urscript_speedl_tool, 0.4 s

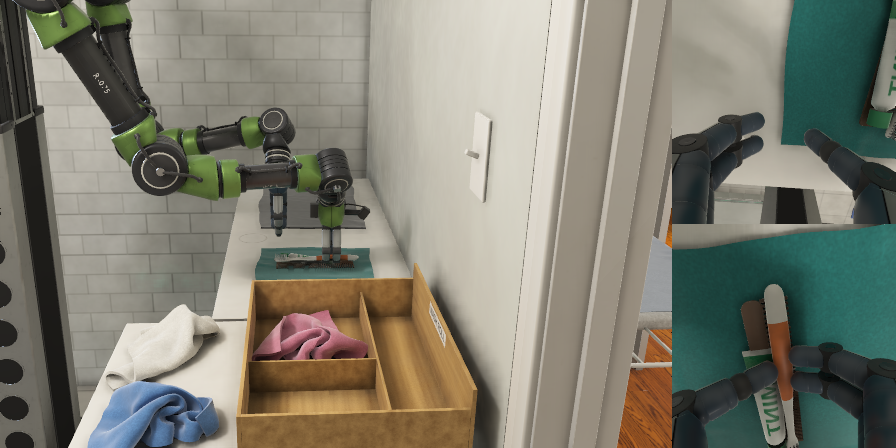R -5 578 1443, 0 100 1, 3 1 -100, 8, tips 0 -13 128, 12 12 130, -12 12 130. L -130 539 1560, 0 100 0, 7 0 -100, 35, tips 0 27 146, 12 -25 147, -12 -25 147. Base. Camera 602, 0 32 95, 100 -1 0

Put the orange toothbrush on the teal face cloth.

speedl(in_tool([-0.001, -0.001, 0.010, 0.00, 0.00, 0.00]), a=5) # right
rq_move(255) # right
set_thumb([0.000, 0.000, 0.000]) # right
set_index([0.000, 0.000, 0.000]) # right
set_middle([0.000, 0.000, 0.000]) # right
speedl(in_tool([0.000, 0.000, 0.000, 0.00, 0.00, 0.00]), a=5) # left
rq_move(184) # left
set_thumb([0.000, 0.000, 0.000]) # left
set_index([0.000, 0.000, 0.000]) # left
set_middle([0.000, 0.000, 0.000]) # left
set_base([0.000, 0.000, 0.000])
